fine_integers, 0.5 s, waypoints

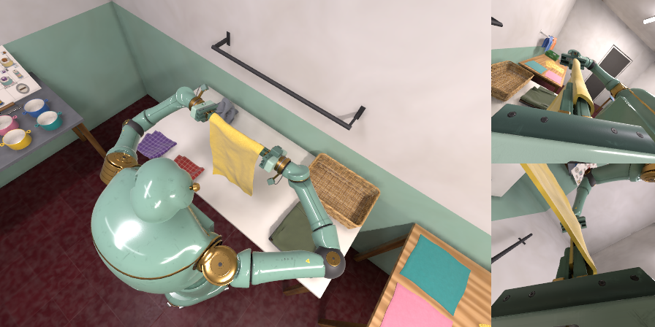R 435 -43 540, 0 100 0, -94 0 34, 4. L 433 119 539, 0 -100 0, -93 0 36, 3. Base. Camera -21 -326 1288, 43 29 -86, 64 -77 6
43495,-4268,53987,-10178,14610,14616,392,43316,11876,53887,13626,-9362,9401,321,0,0,0

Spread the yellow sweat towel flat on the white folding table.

43698,-4171,53015,-7873,16977,17016,538,43621,11945,52908,14673,-6609,6667,0,-2,-3,0
